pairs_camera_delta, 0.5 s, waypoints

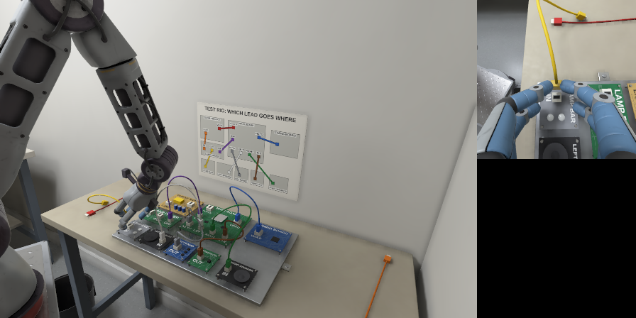R -332 175 824, -53 65 54, 47 -30 83, 9, tips 18 -12 145, 18 13 146, -18 32 147, -18 -33 147. Base. Camera 531, 3 -94 -35

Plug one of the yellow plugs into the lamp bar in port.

position x=+1 y=+3 z=+0 rotation rx=+0.0 ry=+0.0 rz=-0.2 grip=-9 thumb thumb_x=+0 thumb_y=+32 thumb_z=-22 index index_x=+0 index_y=-47 index_z=-36 middle middle_x=+0 middle_y=+0 middle_z=+0 ring ring_x=+0 ring_y=+0 ring_z=+0 | base forward=+0 left=+0 turn_left=+0.0
